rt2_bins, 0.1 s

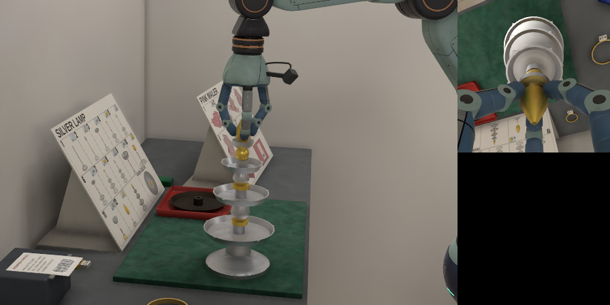R 522 160 298, 1 0 -100, 76 65 1, 22, tips 0 -19 146, 17 10 146, -16 10 147. Base. Camera 406 1402 601, 11 -96 -27, -99 -12 4

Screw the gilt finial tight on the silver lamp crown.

0 128 128 128 129 128 85 242 128 128 128 128 128 128 128 128 128 128 128 128
